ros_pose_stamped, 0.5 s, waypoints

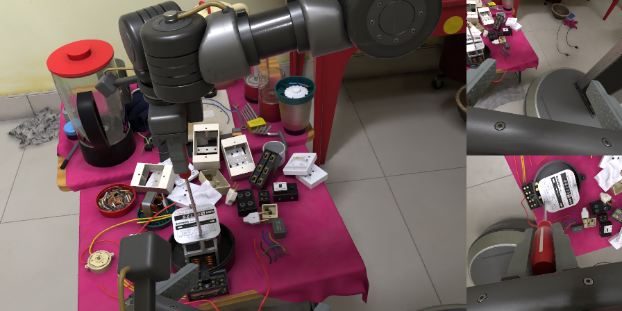R 446 -306 287, 0 0 -100, -3 -100 0, 20. L 369 45 428, -45 -74 -49, -87 50 5, 110. Camera 371 296 808, -1 -75 -66, -99 8 -9
right_pose: {position: {x: 0.4456, y: -0.3057, z: 0.2866}, orientation: {x: 1.000, y: -0.017, z: 0.000, w: 0.001}}
right_gripper: {position: 0.0202}
left_pose: {position: {x: 0.3687, y: 0.0453, z: 0.4280}, orientation: {x: 0.444, y: -0.741, z: 0.233, w: 0.446}}
left_gripper: {position: 0.1100}

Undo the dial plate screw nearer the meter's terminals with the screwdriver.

right_pose: {position: {x: 0.4461, y: -0.3065, z: 0.2835}, orientation: {x: 1.000, y: -0.017, z: 0.000, w: 0.001}}
right_gripper: {position: 0.0000}
left_pose: {position: {x: 0.3688, y: 0.0454, z: 0.4279}, orientation: {x: 0.444, y: -0.741, z: 0.233, w: 0.446}}
